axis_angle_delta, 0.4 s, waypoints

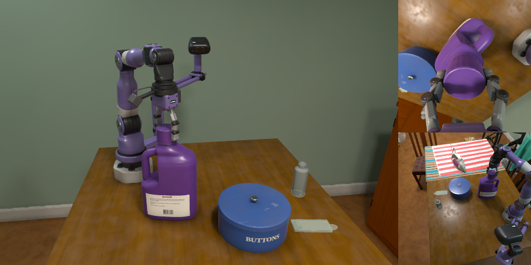R 273 -82 268, 0 0 -100, -99 12 0, 56. Camera 793 -596 579, -57 72 -39, 79 62 0

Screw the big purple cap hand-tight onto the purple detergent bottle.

position: -0.1 0.1 -0.5; rotation: 0.00 -0.01 -1.00 36.8; gripper: 4.6
